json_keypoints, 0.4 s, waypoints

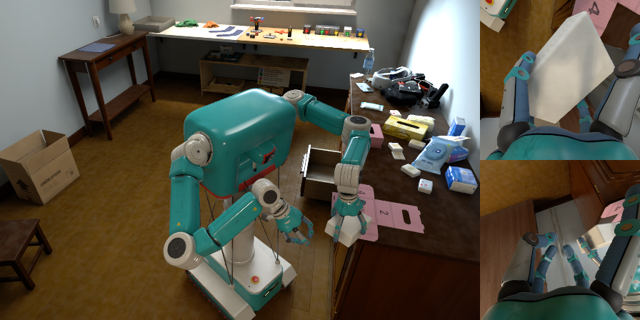R 463 -155 150, 49 36 -79, 35 75 56, 17, tips 0 -15 123, 96 0 108, 0 16 123, -17 0 123. L 521 12 137, 13 17 -98, -4 99 17, 126, tips 0 98 105, 55 0 129, 0 -79 120, -49 0 129. Base. Camera 806 -765 924, -59 56 -58, 69 72 0
{"right": {"points": [404.6, -199.1, 245.3, 456.5, -169.3, 139.6, 469.7, -141.4, 160.6], "thumb": [0.0, -15.2, 123.0], "index": [96.2, 0.0, 107.8], "middle": [0.0, 15.6, 123.5], "ring": [-16.5, 0.0, 123.4]}, "left": {"points": [505.4, -9.0, 254.6, 518.6, 83.5, 149.7, 523.8, -60.4, 125.1], "thumb": [0.0, 98.5, 105.3], "index": [54.7, 0.0, 128.7], "middle": [0.0, -78.6, 120.2], "ring": [-49.2, 0.0, 128.5]}, "base": [0.0, 0.0, 0.000]}

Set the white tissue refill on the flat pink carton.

{"right": {"points": [404.1, -199.2, 245.7, 456.0, -169.3, 140.1, 469.1, -141.6, 160.8], "thumb": [0.0, -14.5, 122.8], "index": [98.1, 0.0, 105.9], "middle": [0.0, 15.0, 123.9], "ring": [-16.2, 0.0, 123.3]}, "left": {"points": [504.8, -9.3, 255.2, 518.0, 83.3, 150.4, 523.1, -60.6, 125.7], "thumb": [0.0, 98.4, 105.4], "index": [46.9, 0.0, 129.6], "middle": [0.0, -78.8, 120.1], "ring": [-42.1, 0.0, 129.2]}, "base": [15.3, -8.9, 0.211]}
